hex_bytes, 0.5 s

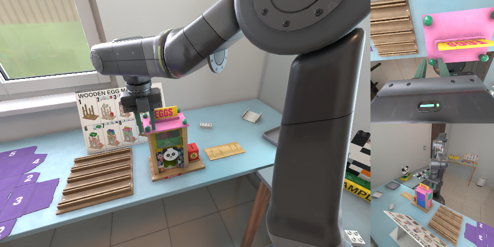R -135 300 451, 0 100 0, 96 0 28, 29. Base. Camera 1303, -2 54 84, 100 3 0

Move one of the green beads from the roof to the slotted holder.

8038017AF800800800FFB800800800
